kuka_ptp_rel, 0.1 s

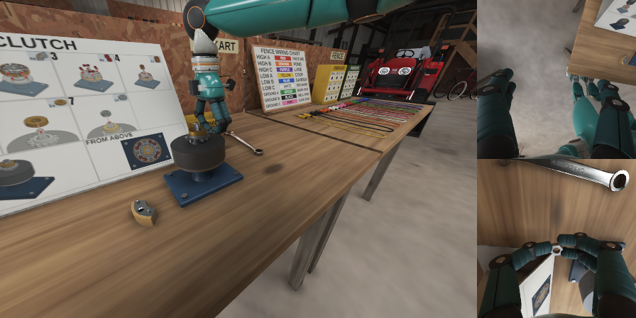R joints 77 67 -67 88 88 -84 -142, 511 -312 57, -1 -1 -100, -100 1 1, 8, tips 0 -15 130, 12 9 130, -12 13 132. L joints 131 80 -88 77 -64 115 -62, 445 356 426, 0 0 -100, 0 -100 0, 126, tips 0 75 145, 12 -74 147, -12 -74 147. Torso joints 474. Base. Head -46 30. Camera 171 -65 212, 60 -62 -50, -72 -70 0

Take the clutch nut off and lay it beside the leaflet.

R: PTP_REL {A1 -0.05, A2 -1.34, A3 -1.34, A4 -3.08, A5 -0.11, A6 1.65, A7 -1.77}
R: GRIP(0.0)
L: PTP_REL {A1 0.20, A2 0.10, A3 0.07, A4 0.07, A5 0.00, A6 0.12, A7 0.07}
